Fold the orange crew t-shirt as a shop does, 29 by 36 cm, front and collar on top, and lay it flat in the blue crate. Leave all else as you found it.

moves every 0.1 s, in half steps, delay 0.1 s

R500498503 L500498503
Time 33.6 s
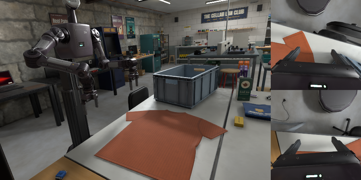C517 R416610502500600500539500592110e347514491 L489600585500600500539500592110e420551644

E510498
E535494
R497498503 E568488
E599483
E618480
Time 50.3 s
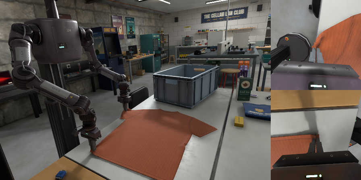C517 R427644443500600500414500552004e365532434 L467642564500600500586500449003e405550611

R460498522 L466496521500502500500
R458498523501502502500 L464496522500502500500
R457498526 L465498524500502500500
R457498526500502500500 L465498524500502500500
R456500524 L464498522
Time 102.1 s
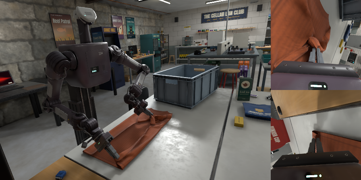C517 R466640416563567461444575536004e359588489 L520637522575566500566425495003e511564591

R497502502497500495500 L497508502499498498500
R497500499 L497502502
hold
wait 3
R498498501500500500510 L500498500499498498510
hold
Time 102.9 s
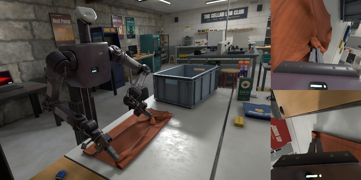C517 R466640416565564459446577534004e358587490 L519639522575566500566425497003e512565588

L498500501500500500500
hold
hold
hold
R500500500500500500509 L497498499500500500510
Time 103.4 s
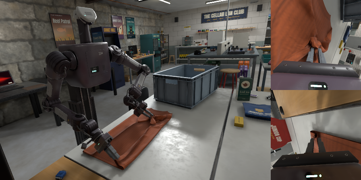C517 R466640416565564459446577534014e358587490 L519639522576565501565424497013e511565588

R500498500 L497496499
R498496501500500500509 L498492501500500500510
R495496503 L497490502
R492496503 L493488500
R487496506 L489490502
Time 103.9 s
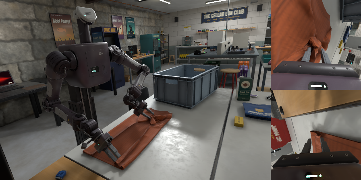C517 R465640416565565459445576534032e358587490 L519638522575566501566425497033e511565589

R482496510 L486494507
R476498514 L481496515
R471498515 L479494519
R468496517 L480492524
R469494519 L481490525
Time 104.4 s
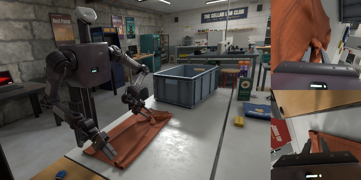C517 R460639419565564459445576534032e353584492 L515636525576566501566425497033e509565592

R474492518 L486486526
R480492516 L493486529
R487490513505500507500 L499486530501504509500
R494490512510500515500e507504503 L503484529501508519500
R498488508512500518500 L506484527501510523500
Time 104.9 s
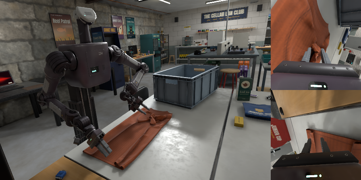C517 R454638423563566460444575535032e348579496 L512633532574568500567426496033e509561599

R498486508512500518500 L507486524504512524500
R497484507512500518500 L507486524503512522500e521424517
R497484507511500516500 L507484524504510519500e531412513
R496486505507500514500 L510486525502506518500e510416525
R496486505506500513500 L507488524501506516500e487434541
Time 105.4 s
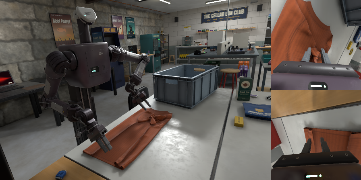C517 R454634425551580469432560543032e352582493 L515629539558582495580442486033e514541606

R497484507509500513500 L507486524501508516500e469454550
R498476508511500516500 L512480528502510520500e454458561
R498472508514500520500 L518474534503512525500
R498470508512500518500 L520472537504512524500
R500472507511500516500 L520474537503510522500
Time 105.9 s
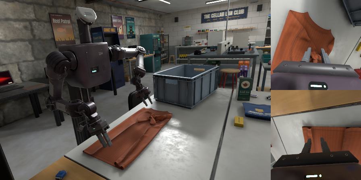C517 R454628427538589476424545548032e363588495 L518624547541591492589459478033e505527621

R499476506509500516500e549512498 L518478529502508518500
R499480506507500514500e529508490 L515480521503506515500
R497488502e517506493 L508488512501504509500
Re507504500
hold
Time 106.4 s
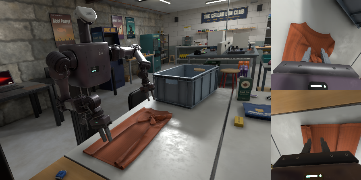C517 R454622429526595483419531551032e376591497 L523619554525597492592474471033e496523628

L497496499
hold
hold
hold
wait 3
L494502492502502503500
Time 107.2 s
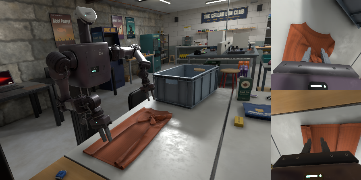C517 R454622429526595483420531551032e376591497 L523619554525596492592474471033e496523628

L492506481503506505503
L490508471505510507500
L487508467505512511500
L487510463506512513500
L484510460506512513500
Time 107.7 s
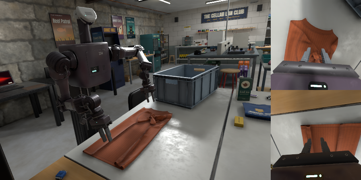C517 R454622429526595483420531551032e376591497 L521621549519598493591480464036e504525622

L483510458506514513500
L483510458506516513503
L486510461505514511500
L486510466505512511500
L488506472504510509500
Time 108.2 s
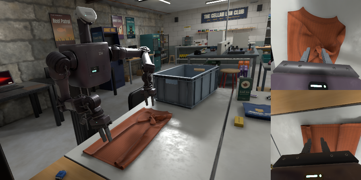C517 R454622429526595483420531551032e376591497 L518624537506600498587494452039e516529608

L491504480503508508500
L494502487
hold
hold
hold
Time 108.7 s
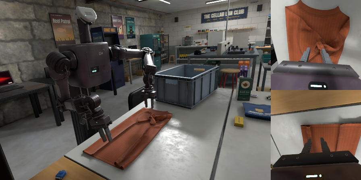C517 R454622429526595483420531551032e376591497 L516626533500600500584500446039e520530601

L502500499500494500500
L502504496500486500500
L504508495500480500500
L505510494500478500500
L507512493500474500500
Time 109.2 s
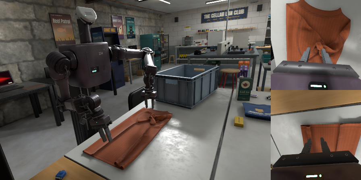C517 R454622429526595483420531551032e376591497 L517627532500600500589500455039e520531600

L504514492499470498500
L505518494501466497500
L505520497502466499500
L501522497500472500500
L499522498500478500500
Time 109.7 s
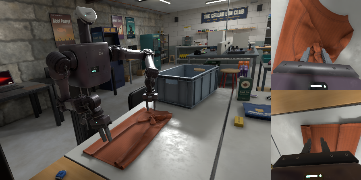C517 R454622429526595483420531551032e376591497 L519632531501600500598499482039e521533598

L497524499500488500500
L497526499
L497524499
L498522501
L499518498
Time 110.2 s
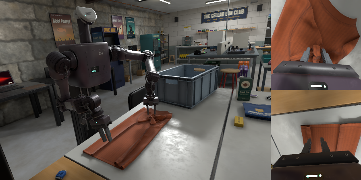C517 R454622429526595483420531551032e376591497 L519639530500600500600500492039e521537596

L499514498
L498508501
hold
hold
hold
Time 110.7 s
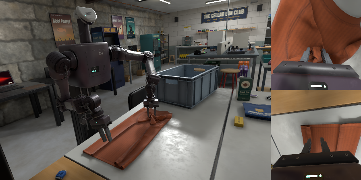C517 R454622429526595483420531551032e376591497 L519642530500600500600500492039e521538596

L499498498500500500497
hold
L497498499500500500496
L497498499
hold
L497498499500500500497
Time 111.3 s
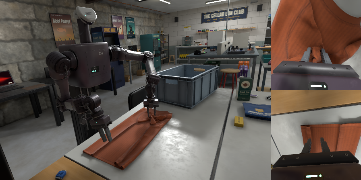C517 R454622429526595483420531551032e376591497 L519642530500600500600500492035e521538596

hold
L497498499500500500497
hold
L500498500499500498497
hold
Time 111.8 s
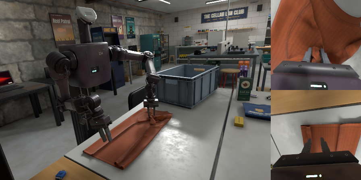C517 R454622429526595483420531551032e376591497 L519642530500600500600500492029e521538595

L497500499500500500497
hold
L497498499
L498498501500500500497
hold
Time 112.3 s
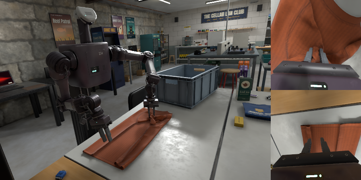C517 R454622429526595483420531551032e376591497 L519642530500600500600500492024e521538596

L497498499500500500497
L497498499
L497498499502500499497
Le504494495
L499498498500500500497
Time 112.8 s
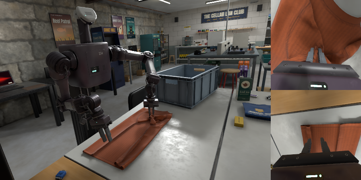C517 R454622429526595483420531551032e376591497 L519642530500600500600500492015e521538596

hold
hold
L498500501500500500497
hold
L497498502500500500497
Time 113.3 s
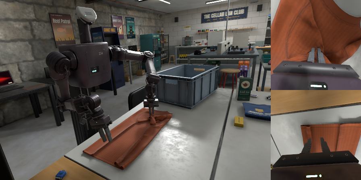C517 R454622429526595483420531551032e376591497 L520642530500600500600500492009e521538595

hold
L497498499
hold
hold
L497500499499500498496
hold
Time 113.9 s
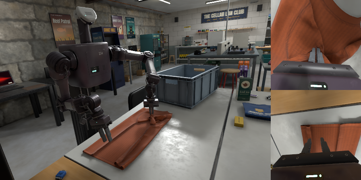C517 R454622429526595483420531551032e376591497 L519642530500600500600500492004e521538595

L498498501
L495494503500500500508
L490492507
L488490511
L486490515
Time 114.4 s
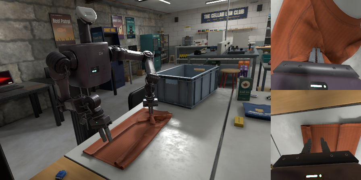C517 R454622429526595483420531551032e376591497 L518641531500600500600500492004e521537597

L484490516502500499508
L484492519
L482496520
L482498520
L484500519
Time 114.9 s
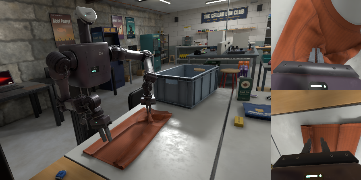C517 R454622429526595483420531551032e376591497 L514640536501600500600499492004e519536601

L484502519
L484502519
L484504516
L486506515
L487506513
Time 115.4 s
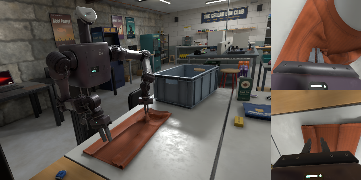C517 R454622429526595483420531551032e376591497 L510641541501600500600499492004e516535605

L491506511
L494504509
L496502505
hold
L497498499
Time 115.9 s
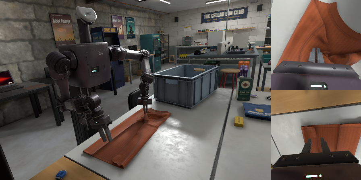C517 R454622429526595483420531551032e376591497 L509642543501600500600499492004e515535607

L497498499
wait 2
L502490496500502500500
L506482491500504500500
L509474489500504500500e508488490
L513470484500506500500
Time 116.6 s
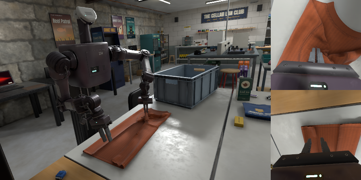C517 R454622429526595483420531551032e376591497 L510640542500600500600500491004e515535607

L516468481500508500500
L517466479500508500500
L520462476500508500500
L524460474500510500500
L525462473500510500500
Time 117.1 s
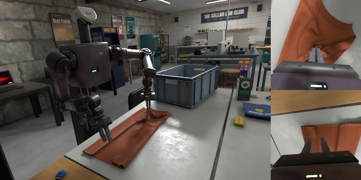C517 R454622429526595483420531551032e376591497 L516630537500600500599500483004e518532605

L528462471500510500500
L528466471502510499500
L530468470502512499500
L533468467500512500500
L535470466499512498500e516482467
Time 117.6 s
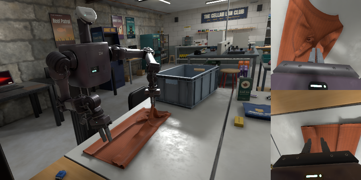C517 R454622429526595483420531551032e376591497 L524621529500600500596500473004e521530598

L534472465499512498500e519468460
L534472465500512500500e519460458
Re504502499 L533474467500510500500e516464460
Re504500499 L533478467500510500500e513472462
R497498499e502500499 L533480470500510500500e511480463
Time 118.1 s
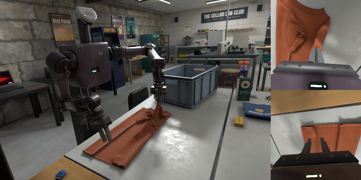C517 R454622429526595483420531551032e376591497 L535614519500600500593500463004e526522589

Re501502497 L531482471499508498500e510480464
L528486474499508498500e507478464
L525488476500508500500e506484467
L520490479500506500500e505492475
L514492485499504498500
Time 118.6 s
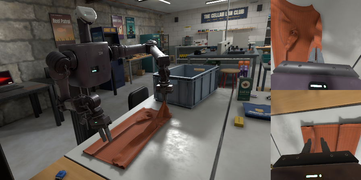C517 R454622429526595483420531551032e375591497 L543610512500600500589500455004e528516580

L509494492
hold
hold
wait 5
L497498502501502502500
L492500506503502505500
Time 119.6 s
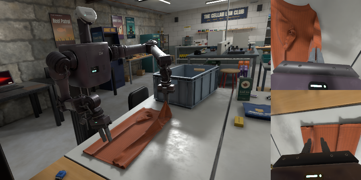C517 R454622429526595483420531551032e376591497 L545610510501600499589499454004e528516578

L486500507506500508500e501490484
L481500511508502512500e501482477
L477498513510502515500e502486474
L474500518512502518500e502490474
L472502519512502521500e501488470
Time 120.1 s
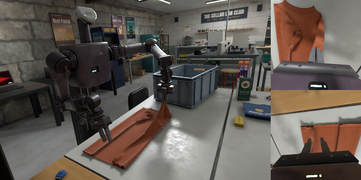C517 R454622429526595483420531551032e376591497 L541610513491599506588510453004e528513574

L469504522513504523500e501492470
L467504523513504523500e501494466
L465506524514504524500e500492461
L464508525515504526500e499492457
L465510527516502523500e499502457
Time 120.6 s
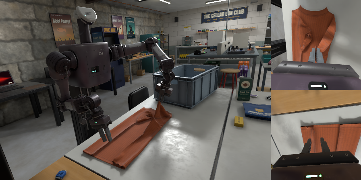C517 R454622429526595483420531551032e376591497 L533612519471594518581534453004e529510566

L467512525514500520500e500508468
L465516527514500520500
L467518525512500518500
L470520523511500516500e498516465
L471520522510500518500e496512462
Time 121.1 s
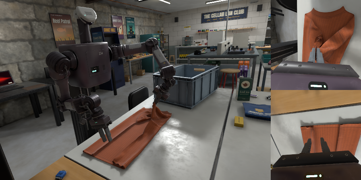C517 R454622429526595483420531551032e376591497 L524616526453583530572556459004e529513558

L472520519510500515500e495520465
L475518517509500513500e498524472
L480514514507500510500
L485512513506500508500
L490506507
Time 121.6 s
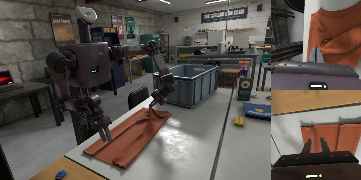C517 R454622429526595483420531551032e376591497 L518621531442573537564569464004e528518551

hold
hold
hold
hold
L500506500
L500512500
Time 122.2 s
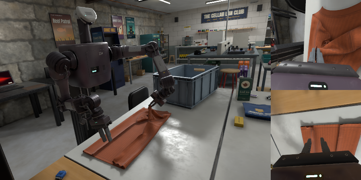C517 R454622429526595483420531551032e376591497 L517623531441571538562570465004e528519550

L500518500
L501522497
L501526497
L503528498
L504530499
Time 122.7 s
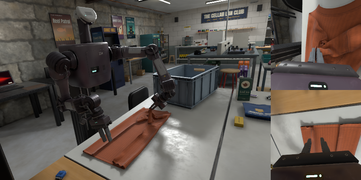C517 R454622429526595483420531551032e376591497 L518629531441571538562570465004e527523547

L503528498
L503528498
L503526498
L504522499
L503520501500500500500
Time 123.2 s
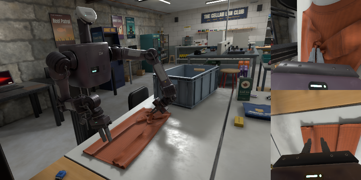C517 R454622429526595483420531551032e376591497 L520637530441571538562570465004e525530542

L502516499
L500512500
L500506500
hold
hold
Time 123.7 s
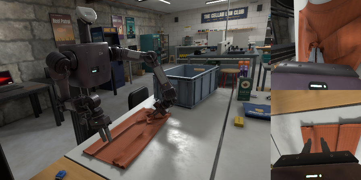C517 R454622429526595483420531551032e376591497 L520640530441571538562570465004e524534539

hold
hold
L498498501500500500510
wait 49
L497498502500500500508
L497496502
L498494501500500500516
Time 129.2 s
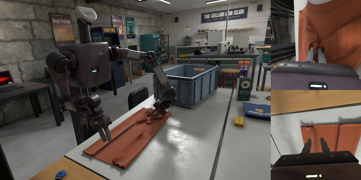C517 R454622429526595483420531551032e376591497 L520640530440571538562571465014e524534539

L498492501
L500490500
L505488497
L510486493
L512484492
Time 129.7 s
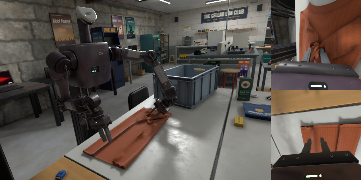C517 R454622429526595483420531551032e376591497 L522638529440571538562571465030e524533539

L512482492
L510480493
L508478494
L507478495
L502482496497500495500
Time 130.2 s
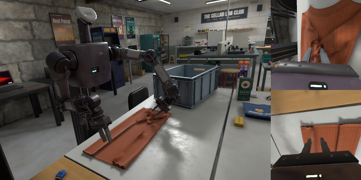C517 R454622429526595483420531551032e376591497 L525633527440571538562571465030e523532536

L501484497490500485500
L499486498486500476500
L497486495481502469500
L494486495478502469500
L491486494478502469500
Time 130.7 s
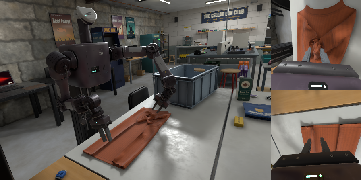C517 R454622429526595483420531551032e376591497 L525629526456585529573552457030e528522553

L485490496480502470500
L483490497481502472500
L480490499482502474500
L477492499482500474500e492510566
L477492501484500477500e490518560
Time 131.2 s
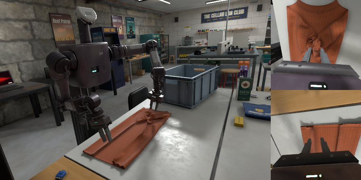C517 R454622429526595483420531551032e376591497 L522627525482598512583522448030e529516575

Re503502498 L479494505486502480500e491506543
L480494502488502482500e492504530
Re501500497 L480496502490500485500e494508526
L485498503493500490500e495510518
L493498500
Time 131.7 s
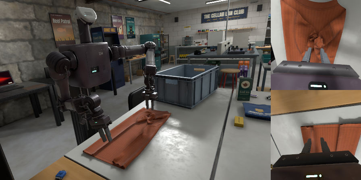C517 R454622429526595483420531551032e376591497 L516626525499600500585501447030e526519588

L497498499
hold
hold
R497500499502500499500
R500498500502504499500
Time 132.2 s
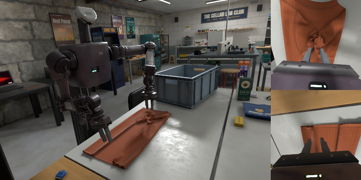C517 R454622429526595483420531551032e376591497 L516625525500600500585500447030e526519589

R504496502503508498500
R508496502505512497500
R512496504507518495500
R516494506507524493500
R519492506509528492500e509506489
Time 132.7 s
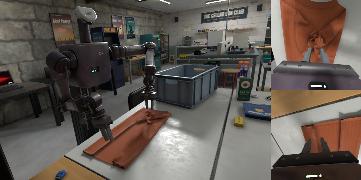C517 R456622429527595484427531561032e377591496 L516625526500600500585500447030e526519589

R522490507512532492500
R527488508515536490500
R531488510516540489500e519506489
R532488512516544489500e520506486
R532486512516548489500e520508484
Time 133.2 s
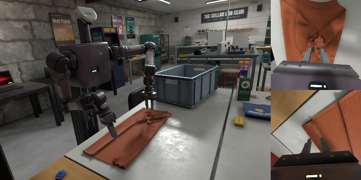C517 R464619432531594486456527586032e380593493 L516625526500600500585500447030e526519589

R533484513519550489500
R536482514523552487500
R536482514523554487500e524504486
R535482515524556489500e526504485
R536480517524556489500e526506482
